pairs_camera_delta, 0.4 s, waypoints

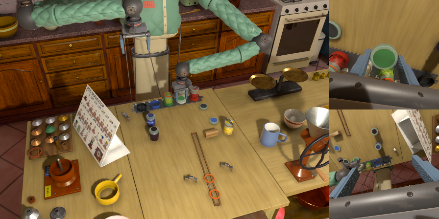R -136 -286 1446, 0 76 65, -98 14 -16, 110. L 102 -71 1884, 0 76 65, -94 23 -26, 53. Base. Camera 1297, 0 -76 -65

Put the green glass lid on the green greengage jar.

R: position x=-1 y=+0 z=+0 rotation rx=+0.1 ry=+0.0 rz=+0.0 | L: position x=-66 y=-43 z=+57 rotation rx=+0.0 ry=+2.7 rz=+2.2 grip=-10 | base forward=+0 left=+0 turn_left=+0.0
